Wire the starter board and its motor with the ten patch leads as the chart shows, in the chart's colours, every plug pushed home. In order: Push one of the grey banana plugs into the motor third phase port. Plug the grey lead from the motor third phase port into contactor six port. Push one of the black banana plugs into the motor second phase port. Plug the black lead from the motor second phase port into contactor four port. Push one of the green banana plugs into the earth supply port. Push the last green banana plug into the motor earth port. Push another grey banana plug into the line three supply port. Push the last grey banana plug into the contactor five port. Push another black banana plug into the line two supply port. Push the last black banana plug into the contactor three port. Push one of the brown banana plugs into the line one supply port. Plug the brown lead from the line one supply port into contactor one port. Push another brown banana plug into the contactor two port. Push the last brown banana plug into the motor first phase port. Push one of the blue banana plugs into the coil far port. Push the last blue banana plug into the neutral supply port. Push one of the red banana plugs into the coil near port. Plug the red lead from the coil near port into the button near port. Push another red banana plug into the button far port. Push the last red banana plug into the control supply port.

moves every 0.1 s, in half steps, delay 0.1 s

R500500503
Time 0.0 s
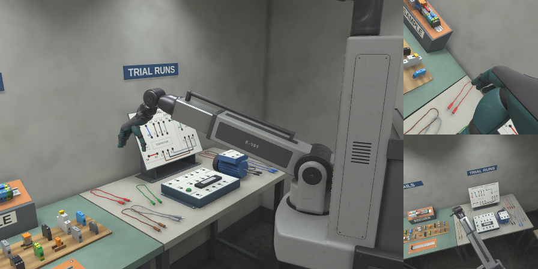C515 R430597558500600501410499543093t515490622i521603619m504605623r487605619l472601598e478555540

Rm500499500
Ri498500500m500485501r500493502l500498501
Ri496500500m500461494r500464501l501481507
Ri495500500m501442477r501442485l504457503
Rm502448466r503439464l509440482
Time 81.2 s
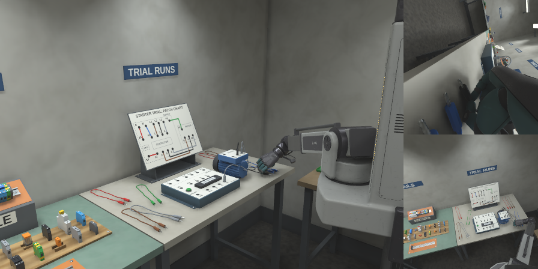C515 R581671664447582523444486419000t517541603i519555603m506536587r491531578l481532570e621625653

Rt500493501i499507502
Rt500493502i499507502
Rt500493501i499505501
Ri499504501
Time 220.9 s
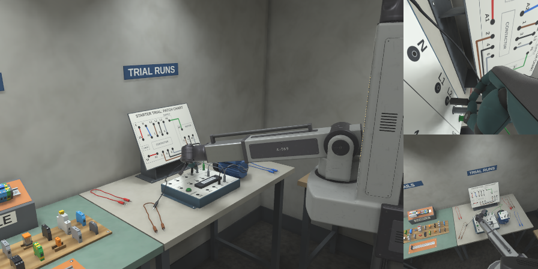C515 R489649639547570553439482577000t516541601i520552602m507533571r492529564l482531557e507612582

hold
hold
hold
R503512503t503506498i502492495m500500501r500500499
R503516503t504511494i503488491m500500502l501500501
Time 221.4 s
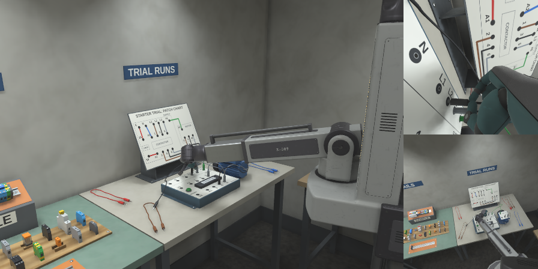C515 R489650639547571553439482577000t516541601i520552602m507533570r492529564l482530557e507612581

R503520503t504514492i504486489m500500501
R503524503
R503526503m500500499
R503524503l501501500
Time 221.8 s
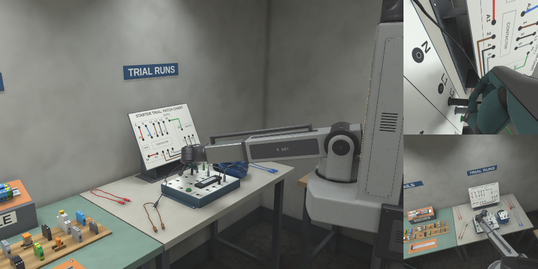C515 R489651638546571553439481577000t516542601i520552601m507533571r492529564l482530557e507614581

Ri503486490
hold
Rt505512494l501500500
hold
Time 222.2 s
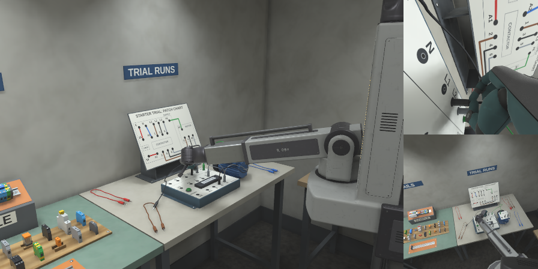C515 R488652638546571553439481577000t514543600i520552601m507532570r492529564l483531557e506614581

hold
R503506503t505506498i502491494m500500503r500500502l501500503
R500494503t503495503i499504501m500501507r499501506l501499507
R500492503t503488504i498513503m500501512r500500509l500501509
Rt502487501i498515503m499504514r499502510l499502511
